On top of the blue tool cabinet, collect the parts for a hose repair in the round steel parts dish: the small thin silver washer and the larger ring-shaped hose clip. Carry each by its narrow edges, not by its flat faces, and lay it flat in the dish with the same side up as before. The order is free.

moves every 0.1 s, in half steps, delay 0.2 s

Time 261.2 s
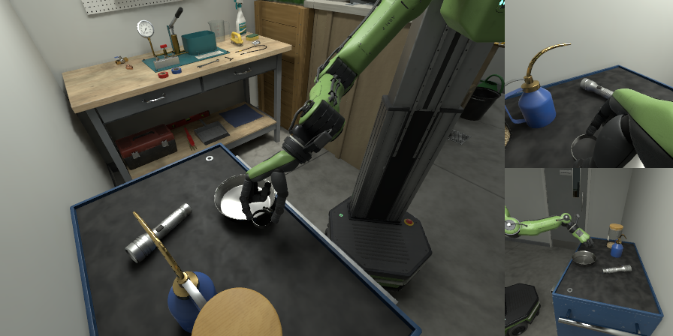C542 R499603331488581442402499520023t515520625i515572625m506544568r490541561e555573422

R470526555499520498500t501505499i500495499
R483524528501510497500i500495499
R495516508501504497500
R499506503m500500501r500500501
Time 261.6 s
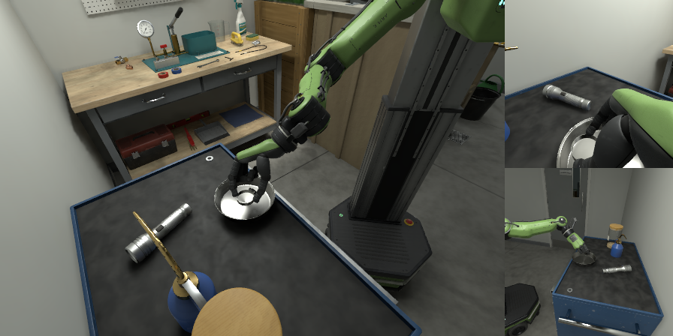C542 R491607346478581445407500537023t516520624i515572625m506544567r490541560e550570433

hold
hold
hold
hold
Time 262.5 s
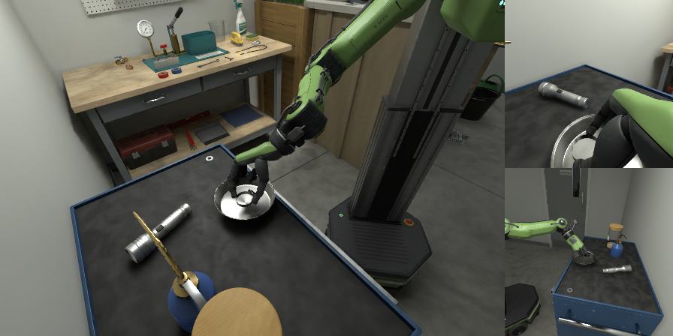C542 R491609346478581446407500537023t516520624i515572625m506544568r490541561e550571433

R500512500
R500512500500496500500
R501512502
R501510502500496500500
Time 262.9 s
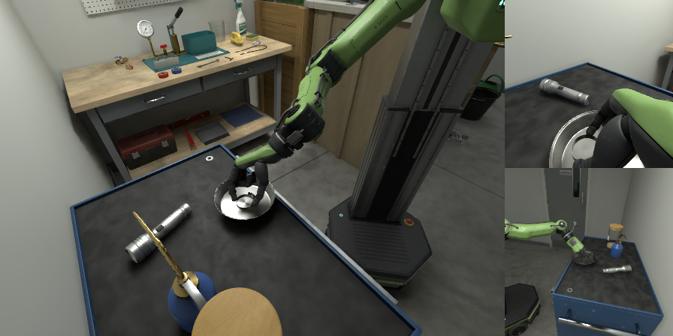C542 R491612346480581445406500535023t516520624i515572625m506544568r490541561e551571434

R500510500500496500500
R500512500
R500512500500496500500
R500510500
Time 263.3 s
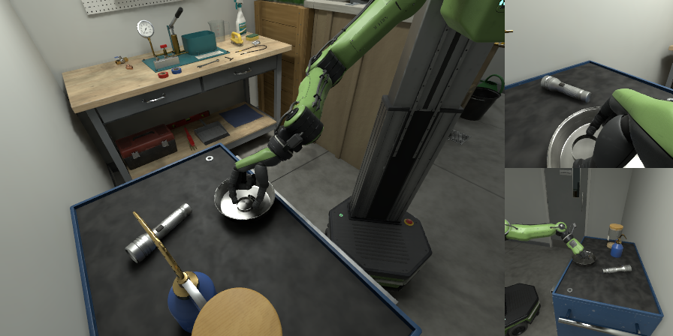C542 R491614346481581444405500532023t516520624i515572625m506544568r490541561e551572434

R500512500500496500500
R500512500
R501512502500496500500
R501512502
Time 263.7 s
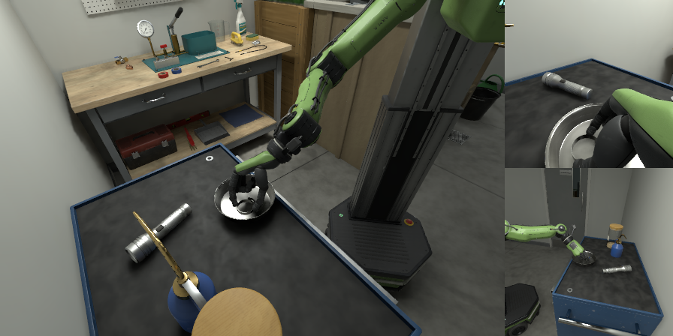C542 R490617346483581444404500530023t516520624i515572625m506544568r490541561e552572434

R500516500502496499500t498504499
hold
R499502498499502498500t498505499i500495499
hold
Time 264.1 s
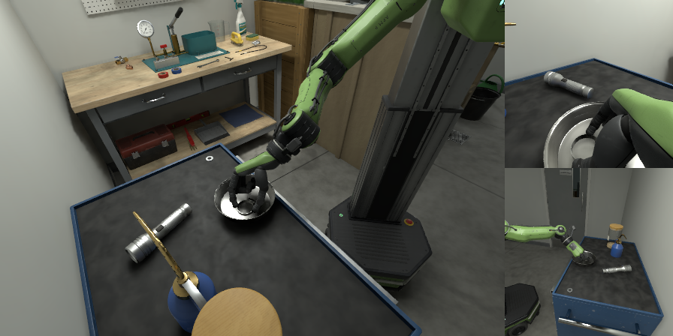C542 R491617347483581443404499527023t517520624i516572625m506544568r490541561e552572435

Rm500500499r500500499
R502502499502500499500
hold
hold
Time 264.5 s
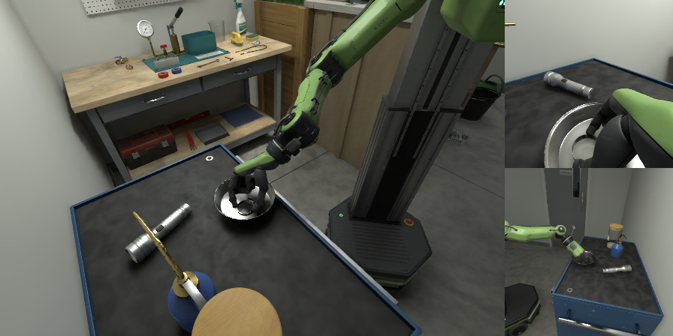C542 R490617346483580443404500528023t516520624i515572625m506544568r490541560e551572435

Rt499503500i500497500
Rt500501500i500499500
Rt500498500i500501500
Rt500497500i500503500
Rt500496500i500504500
Rt500495500i500507500m500500502r500500501
Rt499495500i500507500m500500504r500499504
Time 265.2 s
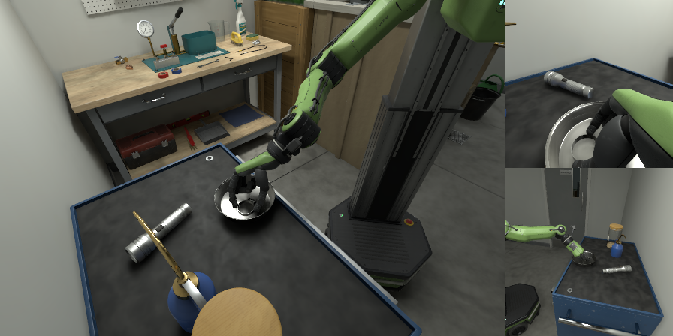C542 R491617346483581444404500528026t516518624i515573625m506544567r490541560e552572435

Rt498495500i499507500m500499505r500499505
Rm500500504r500499504
Rm500500503
R500500500500502500500t497498500r500500501
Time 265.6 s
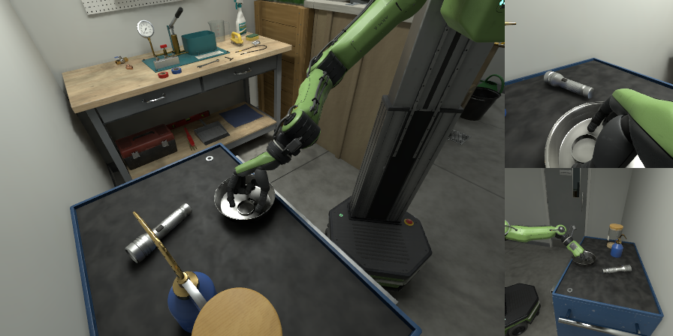C542 R491617346483581444404500528033t516513624i515580625m506543572r490540564e552572435

R500492500500504500500r500500501
R502480499500506500500t498500500i500500501
R502464499500510500500t500505500i500495500m500500499
R502460499500512500500t501508500i501493500m500500497r500500497
R502462499500510500500t501502500i500499499m500500501r500500501
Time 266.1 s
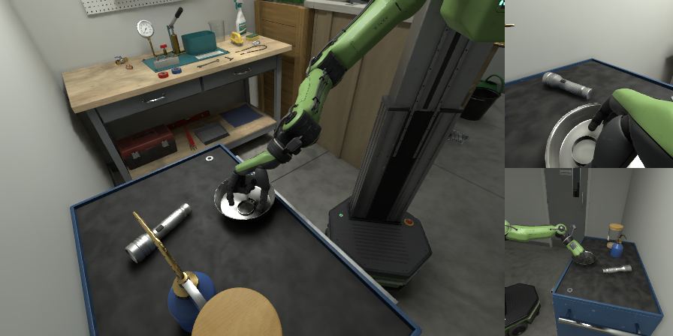C542 R491616346482581444405500530036t514512624i515582625m506544574r490540566e551572435

R502470499500508500500t500498500i500502500r500500501
R500476500500506500500t500497500m500500502
R499484498500504500500
hold
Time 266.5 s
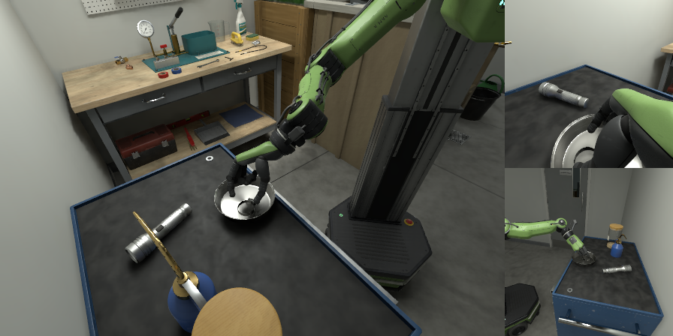C542 R491608346478581445407500537030t515516624i515579625m506544574r490540566e550570434

hold
hold
R501500502
Rt500497501i500503501
Rt501492501i500511501
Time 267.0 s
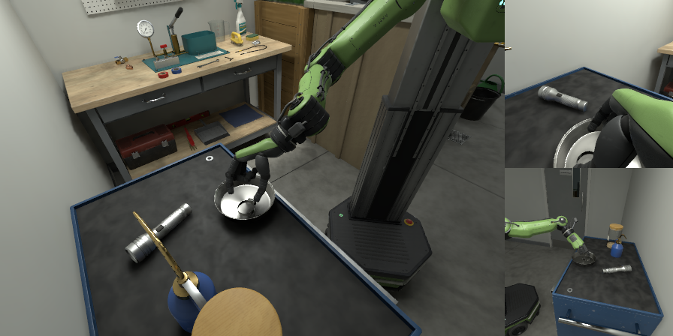C542 R491606346477581446408500539032t515514624i515580625m506544574r490540566e550570433

Rt500483500i500516500
Rt500480499i500521498
Rt501486499
Rt501493499
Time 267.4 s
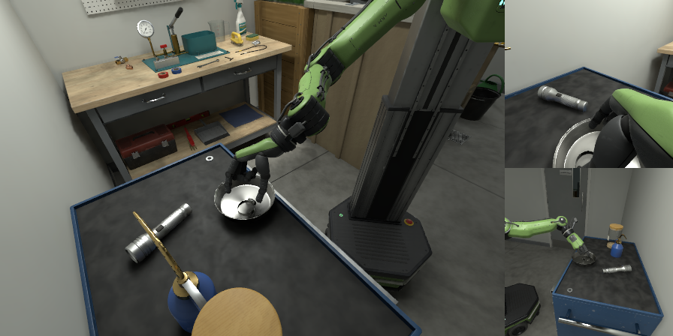C542 R491606346477581446408500539046t515506625i515590626m506544574r490540566e549570433

Rt500495499
Ri501501500
hold
hold
R495496504500496504500t500507501i500497501
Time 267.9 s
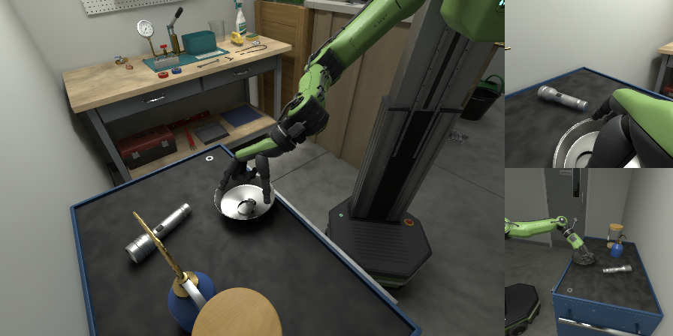C542 R491606346477581446408500539070t515489623i515605624m506544574r490540566e549570433

R487492510495490508500t500515501i499489501
R471490520491480516500t500515499i499489501
R459490533489470521500t500512494i500488497
R448490544487462522500t500511488i500487489
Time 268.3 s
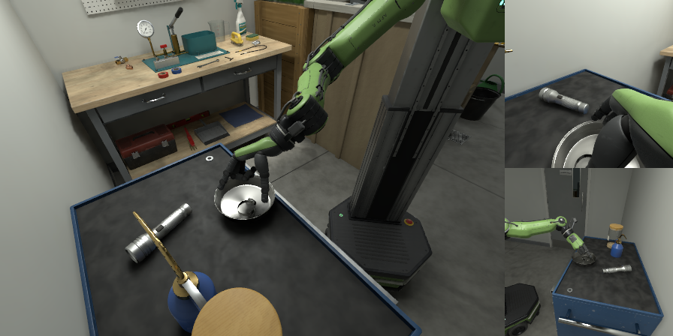C542 R489605347476579444407497536062t515495624i515601625m506544574r490540566e548569436

R444490550489456517500t501511485i501486483
R444490554496454512500t501511488i501489486
R446490555503452507500t501512493i501490493
R448490561511450506500t500504498i500498498
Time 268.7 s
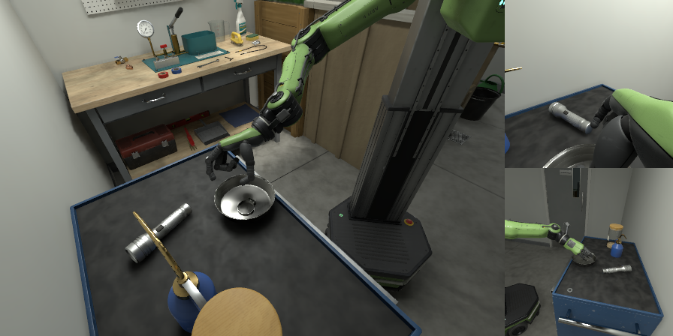C542 R479603355481571433402485512035t516513613i515581614m506544574r490540566e540556451

R451488566520450507500t500503499i500497499m500500498r500500498
R455484573527450509500i500496500m499500500r499500500
R463482576532452511500r500500501
R468480577536454514500t500501500m500500501r500500501
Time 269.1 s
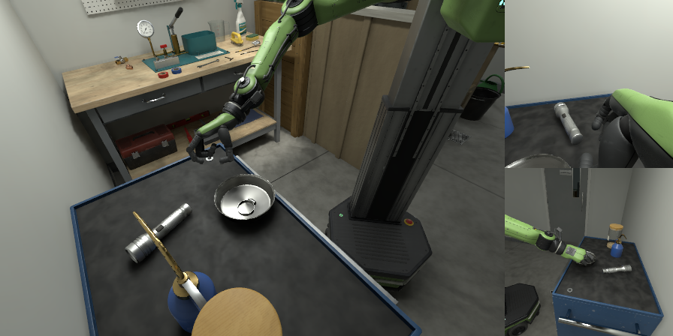C542 R469601368501576435405480476022t516521607i516574607m506544574r490540566e532537456

R471480575539456517500i500499500
R474482572543458518500t500503499i500497499m501500497r500500498
R477484569543460518500t501500500i500499500m501500500r500501500
R481486561540464515500t501502499i501497499m500500499r500500499
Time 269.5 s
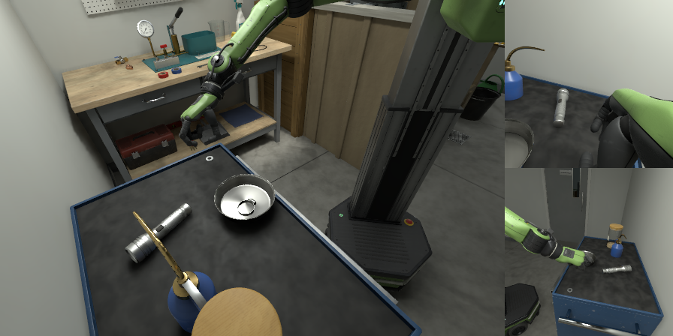C542 R462598385510590458421482442018t516523606i517570608m506544574r490540566e529524453

R483488551535470512500t501500501i500501501m499500502r500500501
R488490537525480510500
R493494522515488505500t500500501m500500501
R498498511507494502500
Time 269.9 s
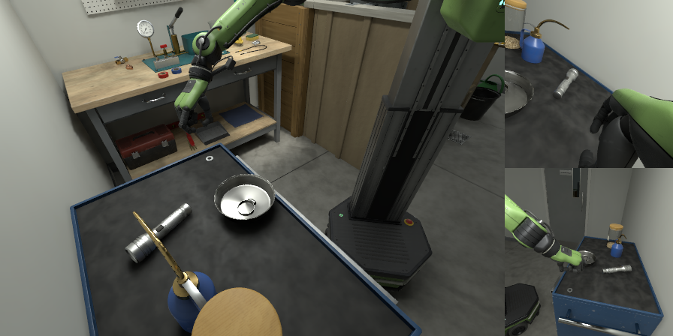C542 R457596399507599487440494420015t517525606i518567607m506544573r490540565e527516447

hold
hold
hold
R502504499
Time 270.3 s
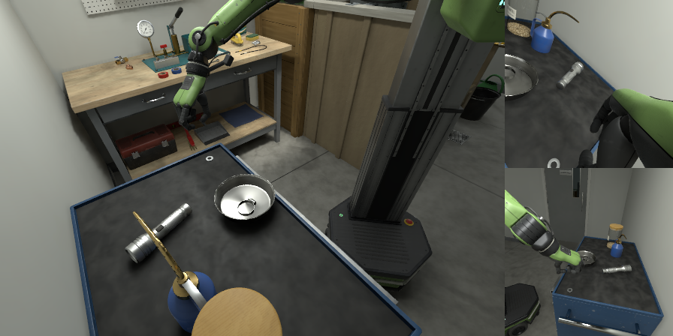C542 R456595403505600495445498417016t517525607i517569608m506544574r490540566e527515446

R502514499e499514498
R500530500e499532498
R498546501e499544498
R497556499e500548500
R499556498e501548502
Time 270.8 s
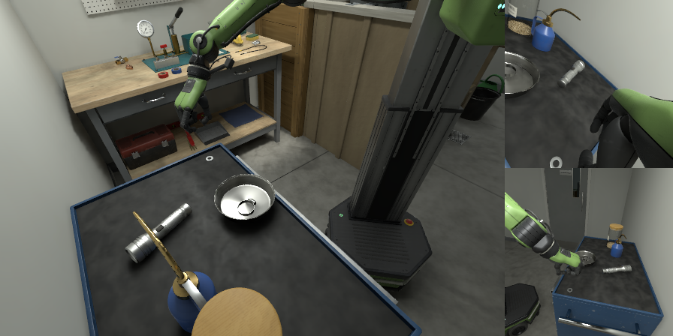C542 R457598403505600495445498417016t517525607i517569608m506544574r490540566e527518446

R499552498e501546502
R500548500e500546500
R498548501e500546500
R497546499e499544498
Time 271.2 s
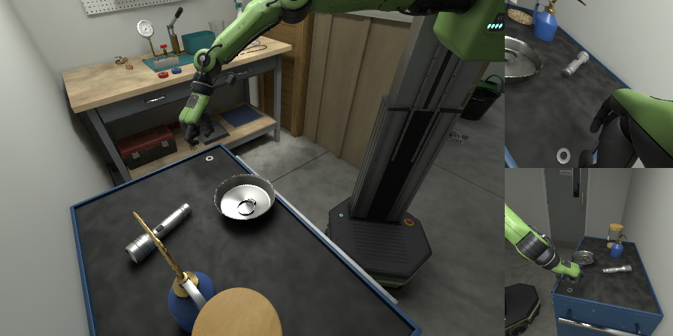C542 R457610403505600495444498417016t517525607i517569608m506544574r490540566e527529446

R497538499e500544496
R497522499e500530496
hold
hold
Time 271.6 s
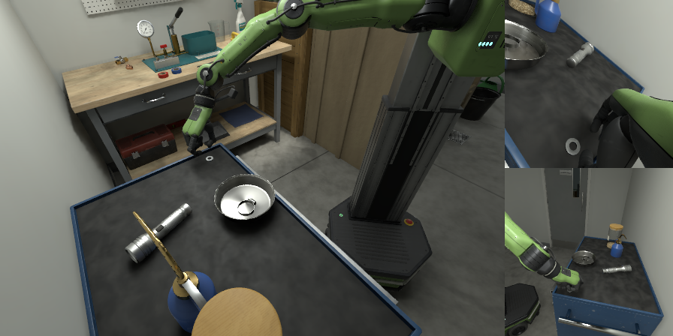C542 R457619403505600495445498417016t517525607i517569608m506544574r490540566e527539446

hold
hold
hold
R502504499
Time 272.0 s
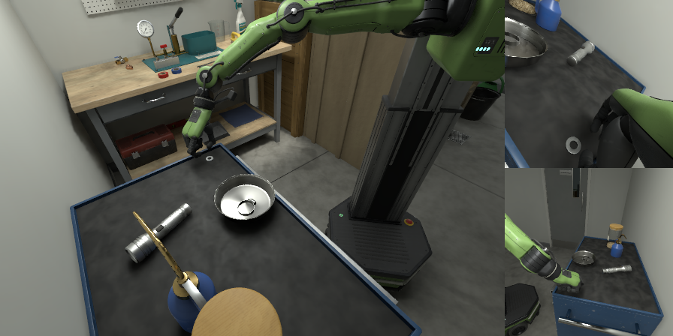C542 R456620403505600495445498417016t517525607i517569608m506544574r490540566e527540446

R504506499
R504508499501500502500
R506508498
R507508497
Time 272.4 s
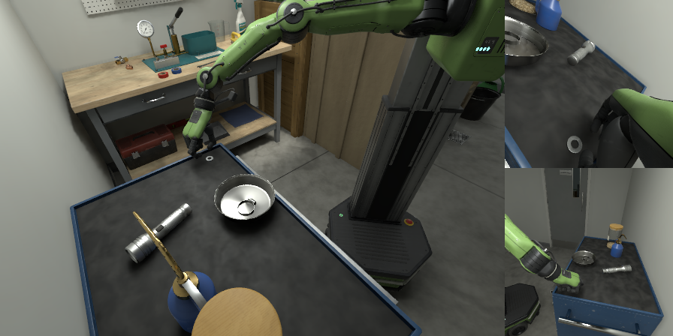C542 R457620403505600495445498417016t517525607i517569608m506544574r490540566e527540446

R507508495
R507506495
R507508495500498500500
R507508495
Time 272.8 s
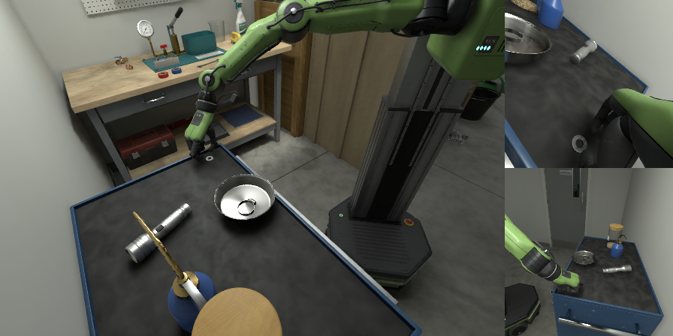C542 R458622402504600495445498417016t517525607i517569608m506544574r490540566e527540446

R505508496
R504508499500502500500
R504508500500506500500
R503510501500508500500
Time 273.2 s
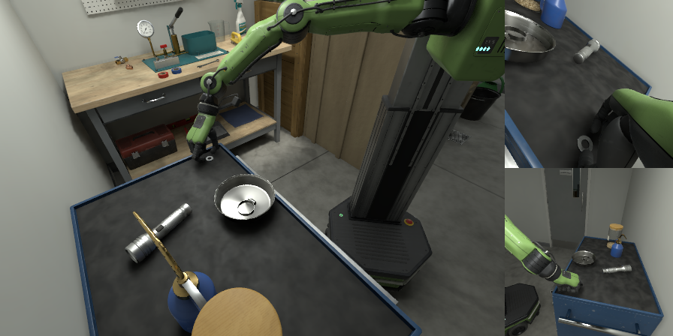C542 R459624401505600495445498416016t517525607i517569608m506544574r490540566e527541446

R500510500500508500500
R500512500499508498500
R500500500500500500500
hold
